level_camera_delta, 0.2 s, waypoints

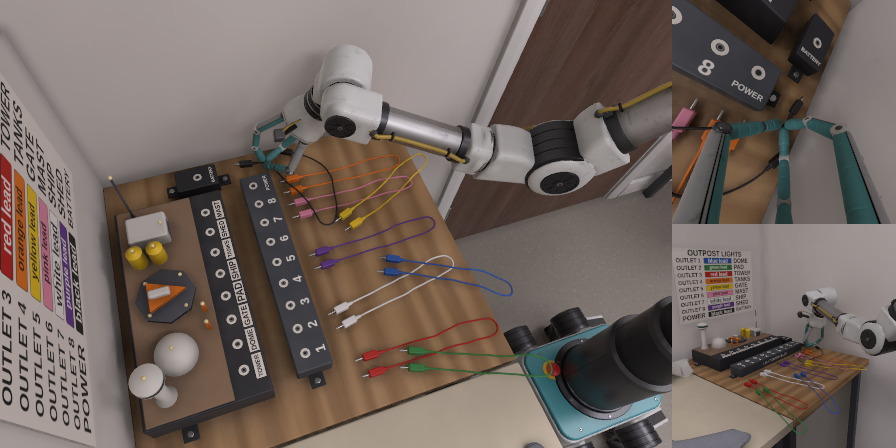R -104 786 612, -50 86 9, -27 -26 93, 3, tips 0 -10 198, 7 4 197, -6 3 198. Base. Camera 802, 4 86 51, 100 -5 0

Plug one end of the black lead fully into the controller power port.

R500505500500500500511t500497501i505503502m494504502 B500500500
